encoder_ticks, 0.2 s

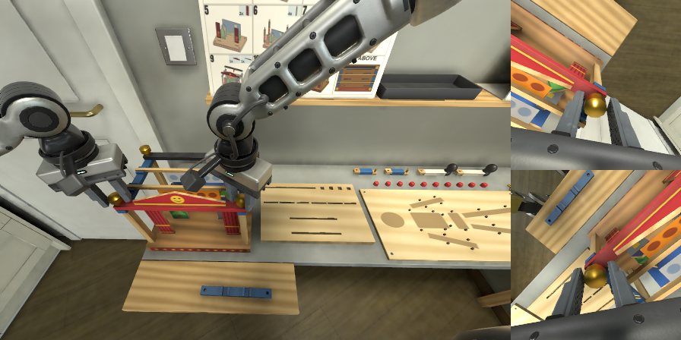R joints 124 4 -130 108 -60 49 120, 360 -9 243, 0 0 -100, 65 76 0, 32. L joints 73 61 -74 115 83 -94 -115, 397 258 243, 0 0 -100, -21 98 0, 32. Torso joints 480. Base. Head -7 47. Camera 119 -10 593, 68 -8 -73, -12 -99 0
3461,2094,569,3277,1363,2611,3419,32,2880,2743,1205,3354,2993,975,736,32,480,0,0,2048,1969,2583

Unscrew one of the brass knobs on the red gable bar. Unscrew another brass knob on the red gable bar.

3498,2062,530,3277,1423,2568,3683,32,2880,2742,1205,3354,2993,975,429,32,480,0,0,2048,1969,2583
